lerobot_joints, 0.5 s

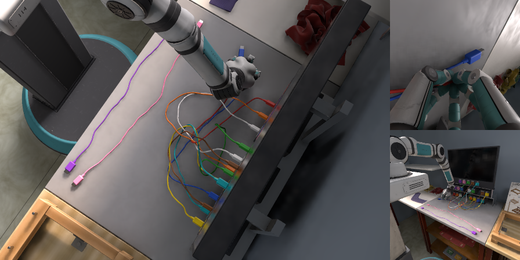R joints -11 84 68 -112 -41 81, 639 266 22, 2 62 -79, 61 62 50, 7, tips 0 -16 146, 8 -5 144, 5 7 144, -7 7 145, -18 -1 145. Torso joints 875. Base. Camera 748 -245 1274, -11 19 -98, 85 53 1
{"j1.pos": -10.9, "j2.pos": 84.2, "j3.pos": 67.5, "j4.pos": -112.4, "j5.pos": -40.6, "j6.pos": 80.8, "grip.pos": 4, "thumb_x.pos": 0.0, "thumb_y.pos": -15.8, "thumb_z.pos": 146.3, "index_x.pos": 7.7, "index_y.pos": -4.8, "index_z.pos": 143.8, "middle_x.pos": 5.2, "middle_y.pos": 7.1, "middle_z.pos": 144.4, "ring_x.pos": -6.7, "ring_y.pos": 6.7, "ring_z.pos": 144.7, "little_x.pos": -18.3, "little_y.pos": -1.4, "little_z.pos": 145.0, "t1.pos": 875.3, "forward.pos": 0.0, "left.pos": 0.0, "turn_left.pos": 0.0}

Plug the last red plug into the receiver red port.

{"j1.pos": -10.9, "j2.pos": 76.3, "j3.pos": 77.9, "j4.pos": -103.6, "j5.pos": -38.1, "j6.pos": 74.4, "grip.pos": 0, "thumb_x.pos": 0.0, "thumb_y.pos": -1.3, "thumb_z.pos": 138.3, "index_x.pos": -6.3, "index_y.pos": 2.2, "index_z.pos": 133.8, "middle_x.pos": -4.9, "middle_y.pos": -6.5, "middle_z.pos": 133.3, "ring_x.pos": 4.3, "ring_y.pos": -6.3, "ring_z.pos": 133.7, "little_x.pos": 0.7, "little_y.pos": -0.3, "little_z.pos": 135.0, "t1.pos": 875.3, "forward.pos": 0.2, "left.pos": 0.0, "turn_left.pos": 0.0}
